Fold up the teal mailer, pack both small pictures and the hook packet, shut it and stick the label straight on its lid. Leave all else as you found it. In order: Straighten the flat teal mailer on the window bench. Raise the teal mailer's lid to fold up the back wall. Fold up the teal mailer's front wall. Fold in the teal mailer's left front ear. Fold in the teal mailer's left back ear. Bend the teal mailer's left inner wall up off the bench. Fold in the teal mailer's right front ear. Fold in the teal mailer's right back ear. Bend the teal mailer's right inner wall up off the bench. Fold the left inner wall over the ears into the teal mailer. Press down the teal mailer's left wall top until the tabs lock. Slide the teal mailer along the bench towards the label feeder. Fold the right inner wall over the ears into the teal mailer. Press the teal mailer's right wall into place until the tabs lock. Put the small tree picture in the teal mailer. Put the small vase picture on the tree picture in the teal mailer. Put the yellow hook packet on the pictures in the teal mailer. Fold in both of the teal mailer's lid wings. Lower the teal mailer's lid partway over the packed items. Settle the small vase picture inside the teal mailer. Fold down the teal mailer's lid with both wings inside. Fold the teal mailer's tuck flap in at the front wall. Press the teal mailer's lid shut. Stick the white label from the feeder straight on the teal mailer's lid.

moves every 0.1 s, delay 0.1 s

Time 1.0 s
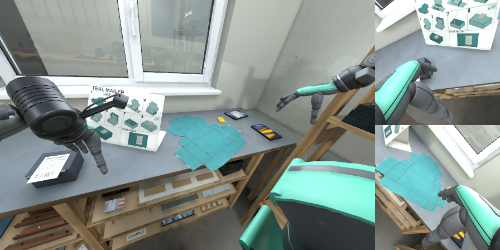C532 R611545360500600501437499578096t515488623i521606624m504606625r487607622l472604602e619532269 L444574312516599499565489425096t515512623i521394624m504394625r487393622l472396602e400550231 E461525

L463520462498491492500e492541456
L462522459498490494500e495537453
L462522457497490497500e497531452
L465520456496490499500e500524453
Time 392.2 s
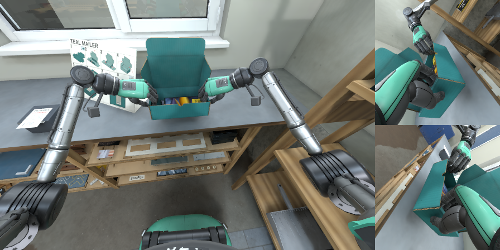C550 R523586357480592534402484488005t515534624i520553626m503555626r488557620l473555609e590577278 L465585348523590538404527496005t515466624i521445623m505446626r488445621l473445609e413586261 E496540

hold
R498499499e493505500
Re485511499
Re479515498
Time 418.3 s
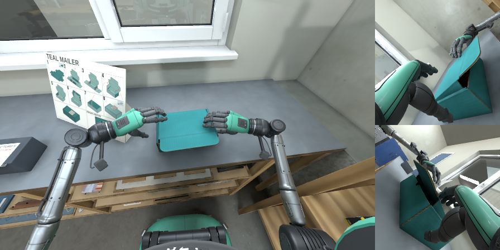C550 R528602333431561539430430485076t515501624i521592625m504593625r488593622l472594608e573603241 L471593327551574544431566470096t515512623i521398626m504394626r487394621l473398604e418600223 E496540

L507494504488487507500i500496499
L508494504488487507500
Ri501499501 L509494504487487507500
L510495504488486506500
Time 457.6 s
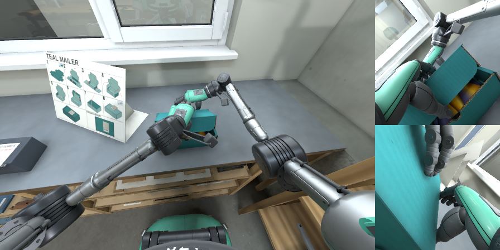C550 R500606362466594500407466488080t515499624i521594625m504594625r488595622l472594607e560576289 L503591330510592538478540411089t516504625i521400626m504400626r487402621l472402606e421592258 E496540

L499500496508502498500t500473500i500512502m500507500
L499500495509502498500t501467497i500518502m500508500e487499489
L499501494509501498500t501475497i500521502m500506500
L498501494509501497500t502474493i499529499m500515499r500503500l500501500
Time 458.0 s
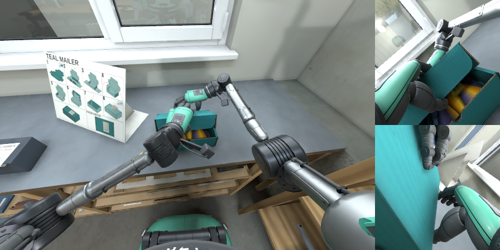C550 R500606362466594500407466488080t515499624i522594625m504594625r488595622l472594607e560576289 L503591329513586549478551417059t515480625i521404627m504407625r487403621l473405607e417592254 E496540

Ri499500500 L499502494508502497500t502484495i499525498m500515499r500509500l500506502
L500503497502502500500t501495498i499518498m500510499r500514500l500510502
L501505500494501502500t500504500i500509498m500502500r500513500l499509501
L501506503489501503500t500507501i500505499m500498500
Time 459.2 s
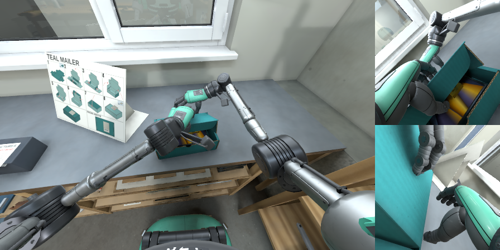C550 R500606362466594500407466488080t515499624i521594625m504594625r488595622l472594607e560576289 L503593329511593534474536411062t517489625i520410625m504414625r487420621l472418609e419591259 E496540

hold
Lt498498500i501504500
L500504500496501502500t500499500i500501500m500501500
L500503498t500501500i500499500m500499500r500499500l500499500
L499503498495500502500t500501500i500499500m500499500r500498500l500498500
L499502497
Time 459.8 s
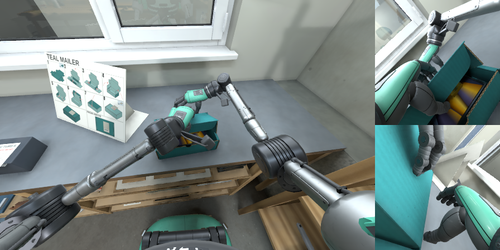C550 R500606362466594500407466488080t515499624i521594625m504594625r488595622l472594607e560576289 L503593328510594533473535410066t518491625i520408624m503412625r487420621l472418609e419591259 E496540

L499501497496500501500t498500500i500500501m501500500r500498500l500498500
L499500497496501501500t498502500i500498501m500498500r500496500l500496500
L499500496496501502500t497511499i501496501m501492500r500487500l500488497
L499499496496500502500t496508500i501499501m501496501r500490500l500494499
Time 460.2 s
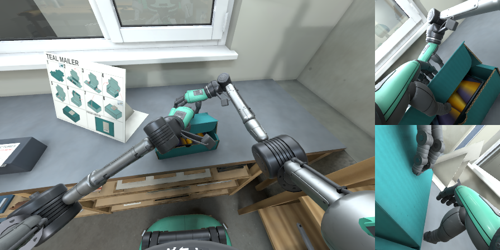C550 R500606362466594500407466488080t515499624i521594625m504594625r488595622l472594607e560576289 L503593327509595529473531409073t518494625i520404625m504408625r487416621l472414609e419591259 E496540

L500499497496500501500t495511499i502496500m501492500r500488500l500492497
L500498498t496507499m500497500r500494500
L499498497497501501500t496510497i502497500m500493500r500492500l500492496
L499498497497500501500t497505498m500497500
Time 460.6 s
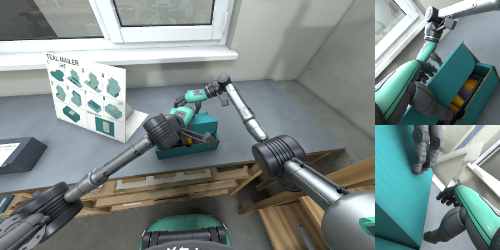C550 R500606362466594500407466488080t515499624i521594625m504594625r488595622l472594607e560576289 L502593325508596525473526408095t515509624i521397624m504400625r487402622l472403606e420590260 E496540

L499497497497500501500t497507497i501498499m500495500r500493500l500494497
L500497497498500501500t498503498i501500499
Lt498500500i500501500l499496498
Lt500496501i500503501
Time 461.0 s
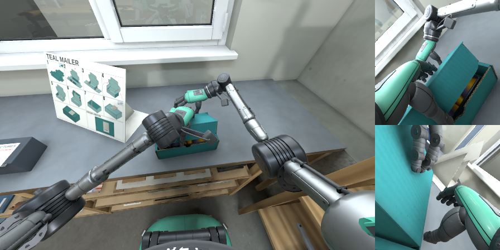C550 R500606362466594500407466488080t515499624i521594625m504594625r488595622l472594607e560576289 L502592324506597522472523407096t514518620i522394623m504395625r487394622l472397603e421590261 E496540

L500500499t500493503i499505502
Lt500491503i499507502
Lt501490504i499509503
Lt501490503i499510503
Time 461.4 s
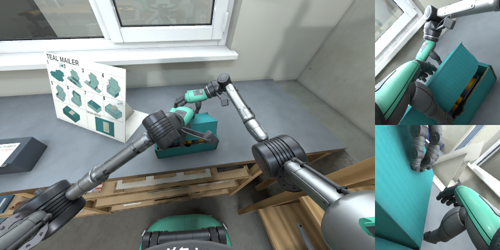C550 R500606362466594500407466488080t515499624i521594625m504594625r488595622l472594607e560576289 L502592323506597522472523407096t514515621i521394624m504394625r487393622l472395602e421590261 E496540

Lt501491502i500511503
Lt501493502i500511503
Lt501496501i500511503
Lt501498500i500512503
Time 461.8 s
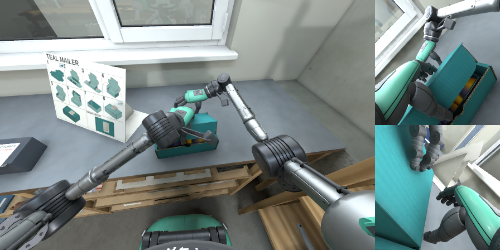C550 R500606362466594500407466488080t515499624i521594625m504594625r488595622l472594607e560576289 L502592324507597522472523407096t515508624i521396625m504394625r487393622l472395602e421590261 E496540

Lt500499499
Li499511502
L499500500
Li499506501
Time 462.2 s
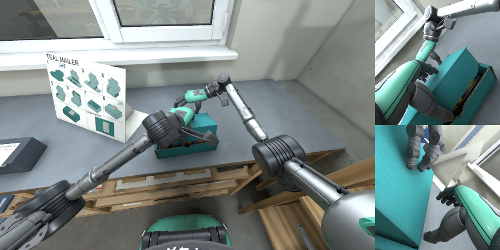C550 R500606362466594500407466488080t515499624i521594625m504594625r488595622l472594607e560576289 L502592323506597522472523407096t517509623i521402626m504394625r487393622l472395602e421590261 E496540

hold
Lt498499501
Li500504501
Li500503500
Lt497498500i500502500
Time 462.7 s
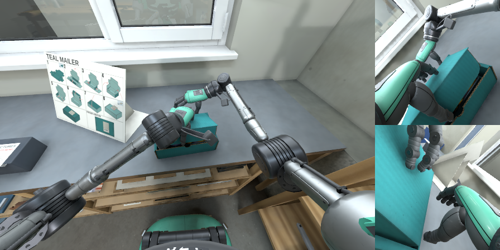C550 R500606362466594500407466488080t515499624i521594625m504594625r488595622l472594607e560576289 L502592324506597522472523407096t517510623i521404627m504394625r487393622l472395602e421590261 E496540

hold
Li500504501
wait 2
Li500502500
Li500501500
hold
Li500503501
Lt498498500
Li501502501
Li501500500
Lt498497501
Li500499499
Li500499499
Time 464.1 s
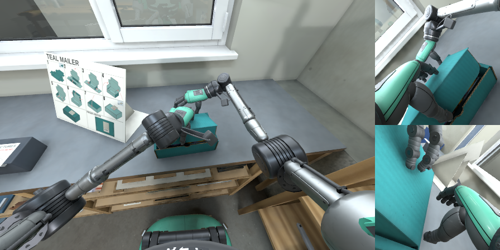C550 R500606362466594500407466488080t515499624i521594625m504594625r488595622l472594607e560576289 L502592324506597522472523407095t515509623i521403626m504394625r487393622l472395602e421590261 E496540

Lt498498500i500499500
Li500499500
Lt499499500i500494499
Li500493498
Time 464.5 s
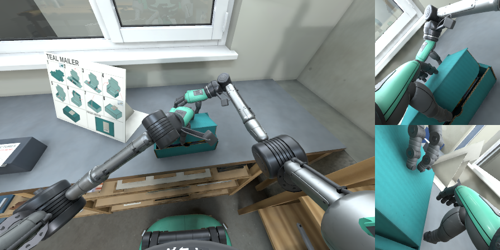C550 R500606362466594500407466488080t515499624i521594625m504594625r488595622l472594607e560576289 L502592323506597521472522407096t514509623i521401626m504394625r487393622l472395602e421590261 E496540

Lt500499500
hold
Lt500498501
Lt500498501
hold
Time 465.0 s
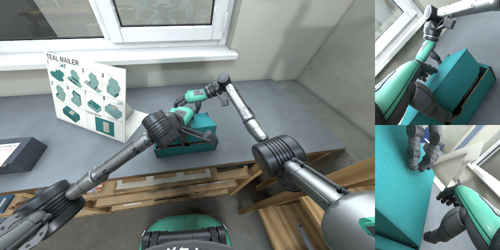C550 R500606362466594500407466488080t515499624i521594625m504594625r488595622l472594607e560576289 L502592323506597521472522407096t515510623i521398625m504394625r487393622l472395602e421590261 E496540

Lt500498500
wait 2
L500492498498499500500t500498501
L500485495497498501500e506495511
L500482491497498501500t500498501
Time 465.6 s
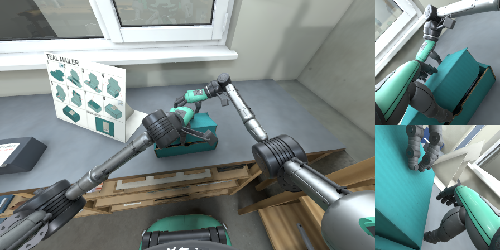C550 R500606362466594500407466488080t515499624i521594625m504594625r488595622l472594607e560576289 L502591323506598520473521406096t515509623i521398625m504394625r487393622l472395602e422590262 E496540

L500485487497497501500
L500487484496497501500t500499500
L500489484496498501500t500503500
L499496488496499501500t500505499
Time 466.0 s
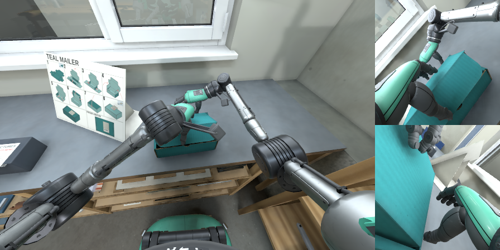C550 R500606362466594500407466488080t515499624i521594625m504594625r488595622l472594607e560576289 L502585318504599516476517404096t515507624i521398625m504394625r487393622l472395602e425588266 E496540

L497502491496499501500
L498506494497500501500
L499507495
L501508495
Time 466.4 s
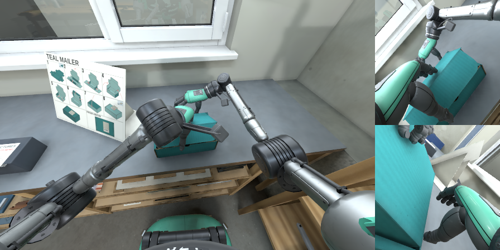C550 R500606362466594500407466488080t515499624i521594625m504594625r488595622l472594607e560576289 L501584314503599511477512403096t516512623i521397625m504394625r487393622l472395602e427589266 E496540

L501509495i501496499
L501509495
L501509495499500500500i501496499
L501509496
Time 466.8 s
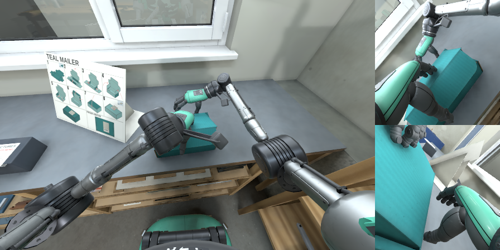C550 R500606362466594500407466488080t515499624i521594625m504594625r488595622l472594607e560576289 L501588312503599511477512403096t516512623i521394624m504394625r487393622l472395602e425590263 E496540

L501508496
hold
L500502499i501500500
hold
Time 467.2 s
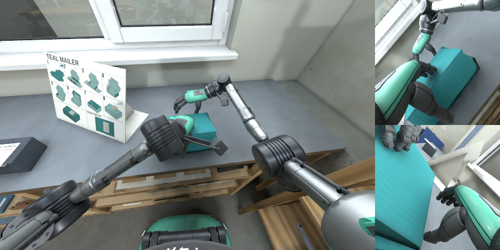C550 R500606362466594500407466488080t515499624i521594625m504594625r488595622l472594607e560576289 L501591311503599511477511403096t515512623i521393624m504394625r487393622l472395602e425591262 E496540

hold
R500499496 L499495503500501500500i500501500
R499499491 L497489506
R499500489 L496486509500501500500
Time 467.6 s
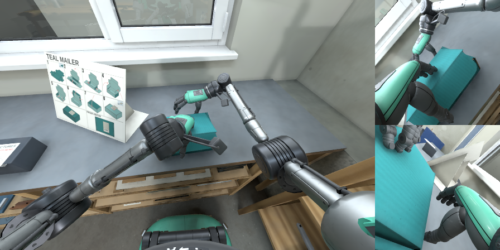C550 R500606361466594500407466488080t515499624i521594625m504594625r488595622l472594607e560577289 L501590311503599511476511404096t515512623i521396625m504394625r487393622l472395602e424591262 E496540

R499500489e508508492 L498486509500502500500
R499500489t499500500e511506493 L501487509502504501500
R499500490e511505494 L505489507505506503500
R499500493500500501500 L509491504507508504500
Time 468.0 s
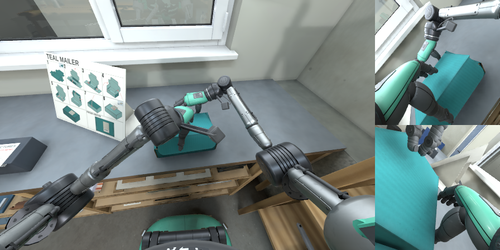C550 R500606357466594501407466488080t515499624i521594625m504594625r488595622l472594607e564580285 L501585315502599512472512405096t515512623i521399626m504394625r487393622l472395602e425589265 E496540

R500500497 L512494500509510505500
Rt501500500 L513495499510512505500
L513496499510512505500
L513496499509512505500
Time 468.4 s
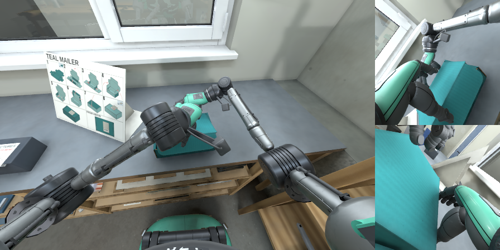C550 R500606356465594500407465488080t514499624i521594625m504594625r488595622l472594607e565581284 L505582316498597524457521412096t516512623i521399626m504394625r487393622l472395602e425587268 E496540

Rt501500500 L512497499509511505500
L508498499506508503500
hold
Rt501500500
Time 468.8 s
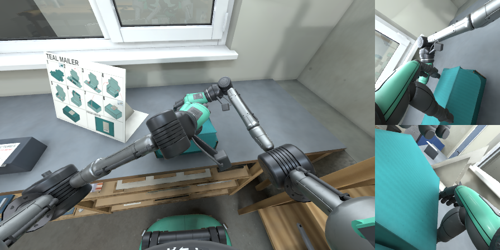C550 R500606356465594500407465488080t515499624i521594625m504594625r488595622l472594607e565581284 L509581316496594535445527421096t516512623i521399626m504394625r487393622l472395602e424585270 E496540

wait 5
Rt501500501
hold
hold
hold
Rt501501500
hold
hold
hold
Rt501501499
hold
Rt501500499
hold
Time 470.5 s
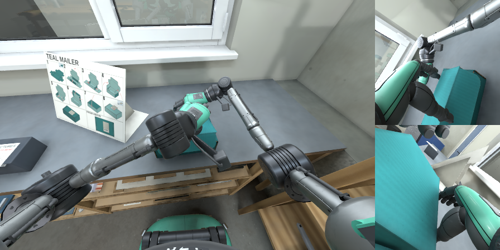C550 R500606356465594500407465488078t516501624i521594625m504594625r488595622l472594607e565581284 L509581316497594535445527421096t516512623i521399626m504394625r487393622l472395602e424585269 E496540

hold
Rt500498500
hold
hold
hold
hold
Rt500500501
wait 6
Rt500501500
hold
hold
hold
Rt500500499
hold
hold
hold
hold
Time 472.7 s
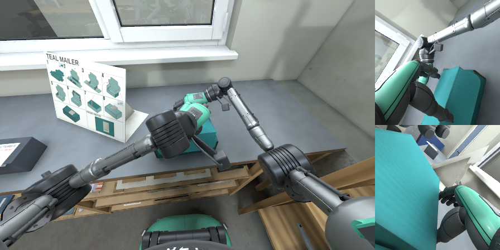C550 R500606356465594500407465488080t515499624i521594625m504594625r488595622l472594607e565581284 L509581316497594535445527421096t516512623i521398625m504394625r487393622l472395602e424585269 E496540

hold
hold
hold
Rt501500501
hold
hold
Rt501500500
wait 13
L500501499501499499500
L497509495505497495500e488505487
L495519489510494490500e477511473
L493524488513493488500
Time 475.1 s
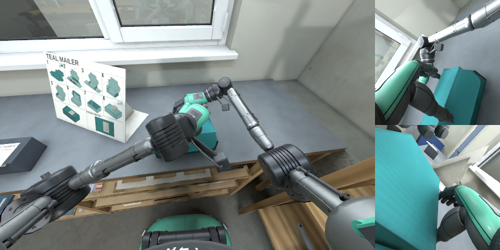C550 R500606356465594500407465488080t515499624i521594625m504594625r488595622l472594607e565581284 L509582316499593537447531421096t516512623i521398625m504394625r487393622l472395602e422586268 E496540

L493525489513492488500
L493525493514492489500
L493525496514493491500
Rt500501500 L495517502510496494500
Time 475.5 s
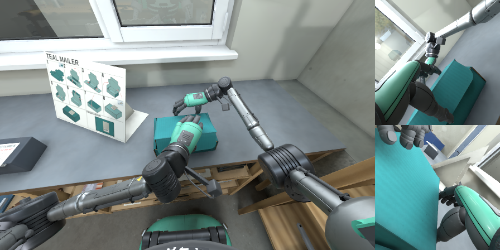C550 R500606356465594500407465488080t515499624i521594625m504594625r488595622l472594607e565581284 L507591312509584554463553423096t516512623i521398625m504394625r487393622l472395602e413591253 E496540

L497508507505499497500
L498503510
L498501510
L498498509
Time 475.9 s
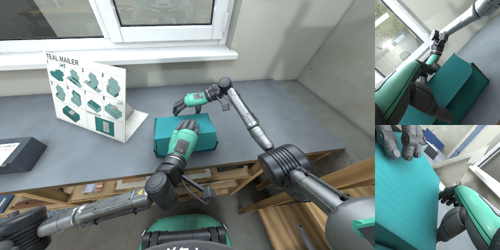C550 R500606356465594500407465488079t515500624i521594625m504594625r488595622l472594607e565581284 L505596314512578561469562428096t516512623i521398625m504394625r487393622l472395602e410591247 E496540

Rt500499500 L498495508
L499493507499500501500t499499500
L500491506498500501500
L500489504497500501500t498499500
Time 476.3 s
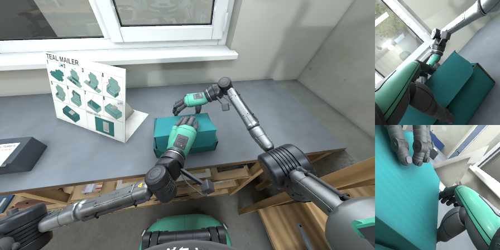C550 R500606356465594500407465488080t515499624i521594625m504594625r488595622l472594607e565581284 L505595318511578561469561427096t516513623i521397625m504394625r487393622l472395602e410591249 E496540

L500488503496500502500
L500489504496500502500e505496513
L501490504497500502500e505496512
L500493502498500501500t499499500e503497507
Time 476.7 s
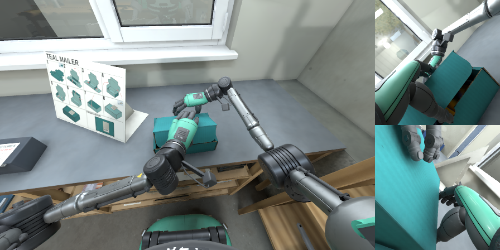C550 R500606356465594500407465488080t515499624i521594625m504594625r488595622l472594607e565581284 L505591319509582557467556424096t515513622i521397625m504394625r487393622l472395602e412590253 E496540

Lt499498500
L500500500
Lt500498500
Lt500497500
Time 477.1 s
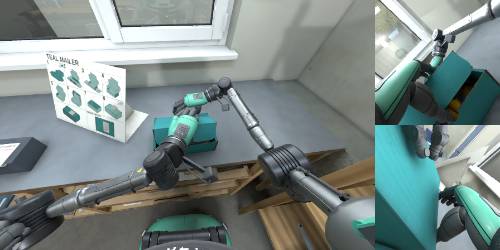C550 R500606356465594500407465488080t515499624i521594625m504594625r488595622l472594607e565581284 L505589320509583555467555423096t515511622i521397625m504394625r487393622l472395602e413589255 E496540

Lt500496501
Rt501501500
hold
Lt500498501
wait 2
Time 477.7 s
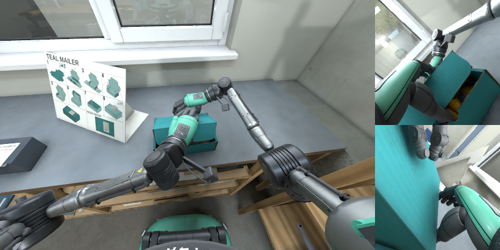C550 R500606356465594500407465488079t515500624i521594625m504594625r488595622l472594607e565581284 L505589320509583555467555423096t515509623i521397625m504394625r487393622l472395602e413589255 E496540

Rt500499500
Lt500499500
hold
hold
Lt501499500
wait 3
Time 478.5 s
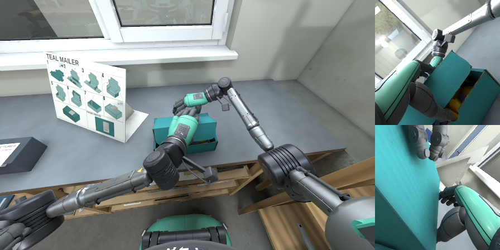C550 R500606356465594500407465488080t515499624i521594625m504594625r488595622l472594607e565581284 L505589320509583555467555423096t516508623i521397625m504394625r487393622l472395602e413589255 E496540

hold
Rt501500500
hold
hold
hold
hold
Lt499499500
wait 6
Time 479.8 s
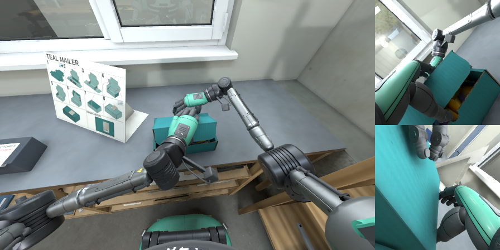C550 R500606356465594500407465488080t515499624i521594625m504594625r488595622l472594607e565581284 L505589320509583555467555423096t516508623i521396625m504394625r487393622l472395602e413589255 E496540

hold
hold
Rt500501500
hold
hold
hold
Rt500499500
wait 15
L501496495500501500500
L502492490500502501500
L502490488500503502500
L503489488500503502500t500502500
L504490489499504503500t500504500
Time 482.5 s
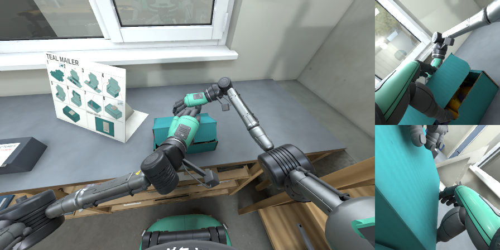C550 R500606356465594500407465488080t515499624i521594625m504594625r488595622l472594607e565581284 L505587317509583555464554424096t515508623i521396625m504394625r487393622l472395602e413589255 E496540

Rt501500500 L506490491496505505500t500504500
L506490496493506508500
L506490502490506509500
L505491506487506510500
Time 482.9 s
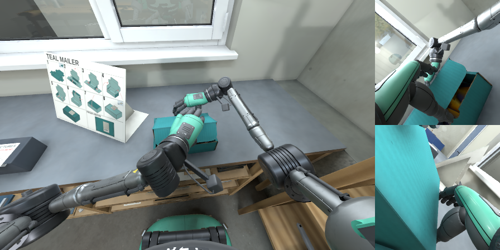C550 R500606356465594500407465488080t515499624i521594625m504594625r488595622l472594607e565581284 L507583313506586551456548424096t515512623i521396625m504394625r487393622l472395602e415588260 E496540

L505492506487506510500
L504494503492504506500
Rt501500501
hold
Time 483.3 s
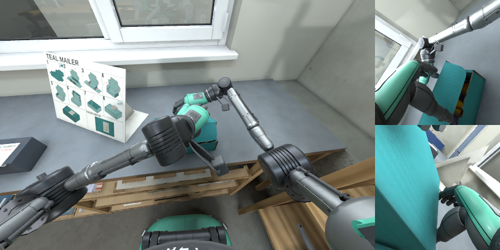C550 R500606356465594500407465488080t515499624i521594625m504594625r488595622l472594607e565581284 L509581315498593536445529422096t515512623i521396625m504394625r487393622l472395602e422585268 E496540

hold
Rt500501500
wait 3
Rt500500499
hold
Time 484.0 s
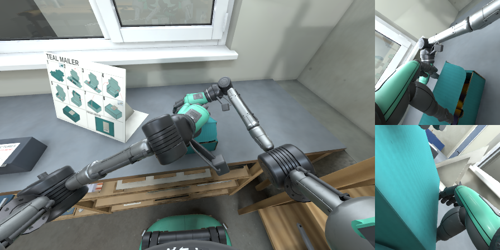C550 R500606356465594500407465488079t515500625i521594625m504594625r488595622l472594607e565581284 L509580315499593536445529422096t515512623i521396625m504394625r487393622l472395602e422585269 E496540

hold
hold
hold
Rt500499500
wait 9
Rt500500501
hold
hold
hold
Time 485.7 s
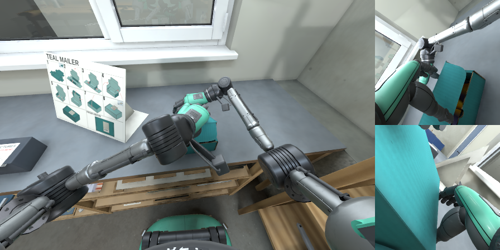C550 R500606356465594500407465488080t515499625i521594625m504594625r488595622l472594607e565581284 L509580315499593536445530422096t515512623i521396625m504394625r487393622l472395602e422585269 E496540

hold
hold
hold
Rt501501499
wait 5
Rt500499500 L500502505498500502500
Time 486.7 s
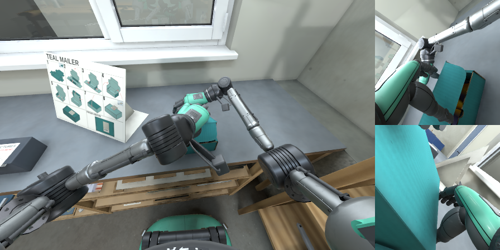C550 R500606356465594500407465488079t515500624i521594625m504594625r488595622l472594607e565581284 L509580315499593536445530422096t515512623i521396625m504394625r487393622l472395602e422585269 E496540

L499503509495500504500
L499504511494500504500
L500505510496500503500
L499507509499500501500
